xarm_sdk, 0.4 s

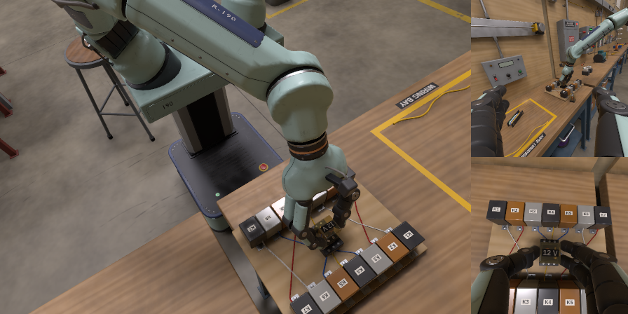R 752 -65 970, 41 -2 -91, -2 -100 2, 32, tips 0 -27 176, 15 28 178, -15 28 178. L 436 376 1204, 72 -67 -15, -69 -72 -9, 152, tips 0 92 177, 15 -91 178, -15 -91 178. Camera 881 -257 1513, -55 20 -81, 51 85 -13
right.set_servo_cartesian([752.3, -65.2, 970.4, 179.0, -24.4, -0.8])
right.set_gripper_position(179)
right.move_thumb(0.0, -27.0, 176.1)
right.move_index(15.2, 27.5, 177.8)
right.move_middle(-15.2, 27.5, 178.0)
left.set_servo_cartesian([436.4, 376.4, 1204.3, -148.8, -79.9, -74.6])
left.set_gripper_position(850)
left.move_thumb(0.0, 92.1, 176.5)
left.move_index(15.2, -90.6, 178.0)
left.move_middle(-15.2, -90.6, 178.0)

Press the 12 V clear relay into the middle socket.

right.set_servo_cartesian([752.3, -64.9, 971.2, 179.0, -24.4, -0.8])
right.set_gripper_position(243)
right.move_thumb(0.0, -33.7, 175.5)
right.move_index(15.2, 33.4, 177.5)
right.move_middle(-15.2, 33.5, 177.6)
left.set_servo_cartesian([436.2, 376.8, 1203.9, -148.8, -79.9, -74.6])
